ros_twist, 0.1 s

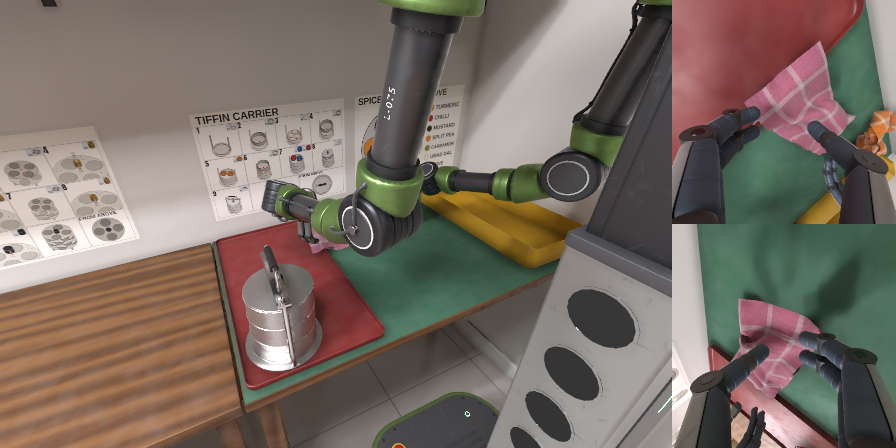R 570 2 57, 33 33 -88, -76 -47 -46, 32, tips 0 -25 145, 12 24 147, -12 24 147. L 560 206 72, 22 -33 -92, 62 -68 40, 52, tips 0 35 145, 12 -34 147, -12 -34 146. Base. Camera -228 466 570, 80 -33 -50, -40 -92 -4

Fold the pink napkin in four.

right_twist: {linear: {x: 0.071, y: 0.027, z: 0.006}, angular: {x: 0.00, y: 0.00, z: 0.00}}
right_gripper: {position: 0.033}
right_thumb: {thumb_x: 0.000, thumb_y: 0.000, thumb_z: 0.000}
right_index: {index_x: 0.000, index_y: 0.000, index_z: 0.000}
right_middle: {middle_x: 0.000, middle_y: 0.000, middle_z: 0.000}
left_twist: {linear: {x: 0.037, y: 0.006, z: -0.004}, angular: {x: 0.13, y: 0.02, z: -0.56}}
left_gripper: {position: 0.052}
left_thumb: {thumb_x: 0.000, thumb_y: 0.000, thumb_z: 0.000}
left_index: {index_x: 0.000, index_y: 0.000, index_z: 0.000}
left_middle: {middle_x: 0.000, middle_y: 0.000, middle_z: 0.000}
cmd_vel: {linear: {x: 0.000, y: 0.000}, angular: {z: 0.00}}
